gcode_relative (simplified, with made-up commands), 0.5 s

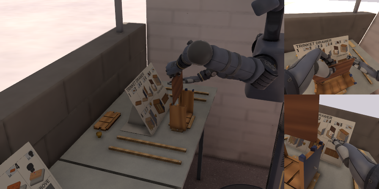R 496 -140 111, 27 47 -84, 94 6 34, 28, tips 55 104 74, 26 141 100, 4 154 102, -18 144 97, -40 122 85. L 494 27 304, -5 -60 -80, -100 1 5, 1, tips 13 -36 124, 22 -52 125, 5 -52 124, -10 -43 56, -22 -37 57. Base. Camera 83 1505 946, 34 -83 -45, -93 -37 -3

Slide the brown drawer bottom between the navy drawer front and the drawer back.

T1 G91 G1 X0.0 Y0.0 Z0.0 A0.0 B0.0 C0.0 S28.5
T2 G91 G1 X0.0 Y0.0 Z0.0 A0.0 B0.0 C0.0 S0.0
